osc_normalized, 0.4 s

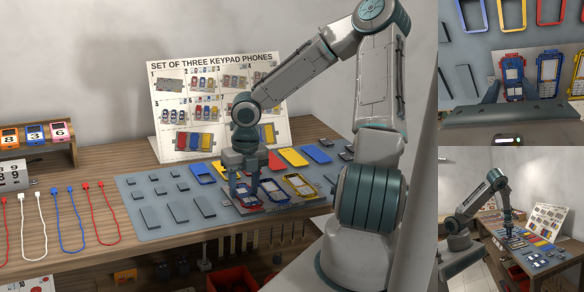R 437 -127 31, 0 -1 -100, -48 -88 1, 49. Base. Camera -242 778 716, 58 -68 -44, -76 -65 2

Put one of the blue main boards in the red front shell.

[0.009, 0.015, 0.001, 0.000, 0.000, 0.000, 0.12, 0.000, 0.000, 0.000]
